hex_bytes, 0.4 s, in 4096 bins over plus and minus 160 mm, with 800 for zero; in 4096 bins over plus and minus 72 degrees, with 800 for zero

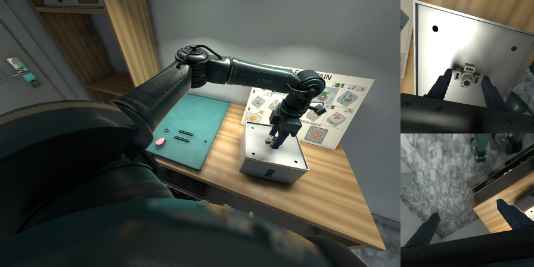R 396 163 -90, 0 100 0, -73 0 69, 110. L 274 368 332, -1 100 0, -24 -1 -97, 57. Base. Head 43 46. Camera 484, 0 71 70, 100 0 0

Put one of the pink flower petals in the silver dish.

80080080080080080000053A80D68780180473D7B6800800800800800
